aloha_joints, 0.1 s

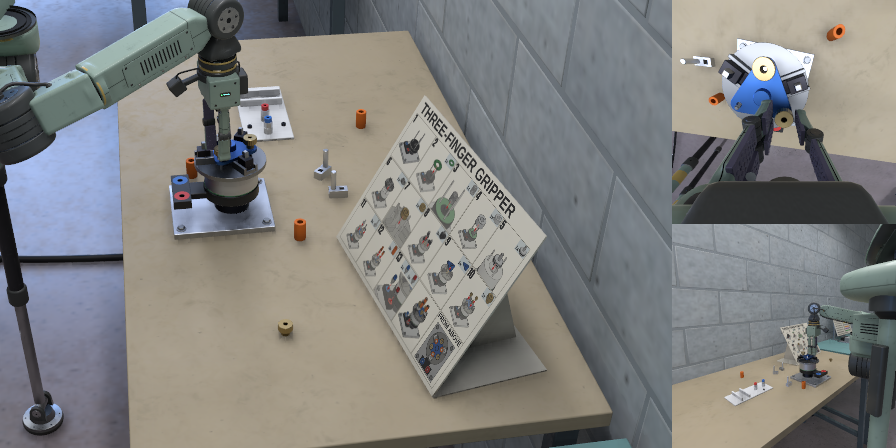R joints 73 103 -69 114 -69 103 -159, 626 -96 159, 0 0 -100, 42 -91 0, 28. Torso joints 619. Base. Camera 923 -1683 1139, -5 81 -58, 100 8 3
[1.271, 1.801, -1.206, 1.984, -1.202, 1.797, -2.775, 0.23, 0.619, 0.000, 0.000, 0.000]

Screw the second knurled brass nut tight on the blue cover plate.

[1.273, 1.806, -1.209, 1.985, -1.199, 1.793, -2.742, 0.13, 0.619, 0.000, 0.000, 0.000]
